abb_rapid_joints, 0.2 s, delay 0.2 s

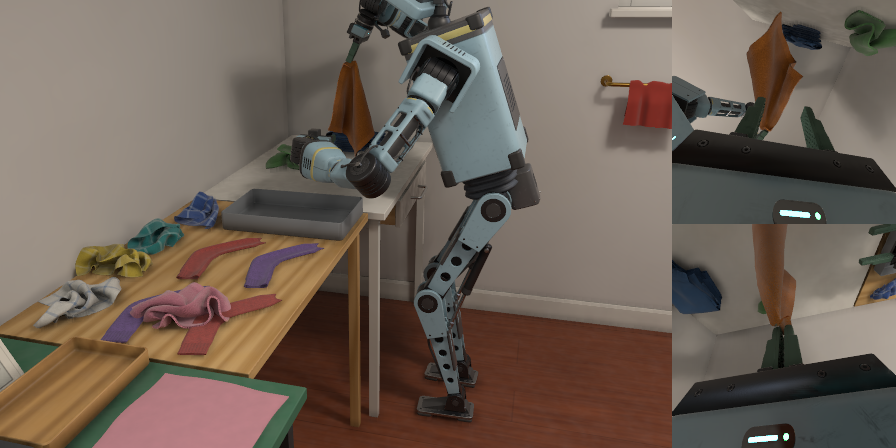R joints 130 45 -75 126 95 -100 80, 414 -173 1195, 42 2 -91, -2 100 1, 4. L joints 48 39 -42 101 129 -52 -81, 440 60 967, -1 -100 -4, 100 -1 0, 51. Torso joints 459. Base. Camera -235 2115 1489, 28 -89 -36, -96 -29 -2
T_ROB_R: MoveAbsJ [130.4,45.2,-75.2,125.7,94.6,-100.4,79.5], vmax, fine, tool0;
T_ROB_R: g_MoveTo 3.8;
T_ROB_L: MoveAbsJ [47.6,39.0,-42.4,100.7,129.4,-51.8,-81.4], vmax, fine, tool0;
T_ROB_L: g_MoveTo 50.8;
Set_torso [459.4];
Set_base [0.0,0.0,0.0];

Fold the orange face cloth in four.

T_ROB_R: MoveAbsJ [129.3,46.8,-74.5,125.7,94.4,-98.0,71.8], vmax, fine, tool0;
T_ROB_R: g_MoveTo 0.0;
T_ROB_L: MoveAbsJ [47.2,38.9,-43.3,101.9,128.6,-49.5,-80.9], vmax, fine, tool0;
